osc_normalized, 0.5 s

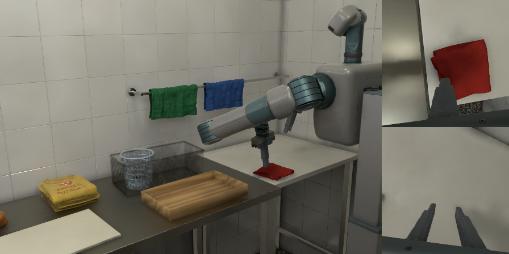R 673 -321 160, 25 10 -96, 39 -92 1, 46. L 488 20 67, 1 -18 -98, 15 -97 18, 0. Base. Camera -841 1286 710, 83 -51 -24, -53 -85 -2

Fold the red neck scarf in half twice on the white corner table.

[0.000, -0.001, 0.000, 0.000, 0.000, 0.000, 0.29, 0.001, 0.000, -0.209, 0.018, -0.001, 0.000, 1.00, 0.000, 0.000, 0.000]
